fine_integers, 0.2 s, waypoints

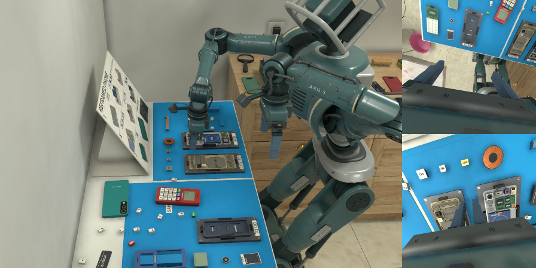R 445 -56 43, 10 -1 -100, 0 -100 0, 16. L 277 311 320, 0 0 -100, 0 -100 0, 110. Base. Camera 556 1292 1032, -8 -82 -57, -100 8 3
44511,-5638,4274,31330,-8,1495,1643,27672,31102,31951,-31412,3,-8,11000,0,0,0

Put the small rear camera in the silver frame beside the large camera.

43715,-275,4156,31272,-16,3095,1643,27674,31129,31935,-31418,3,-7,11000,-10,-6,-1
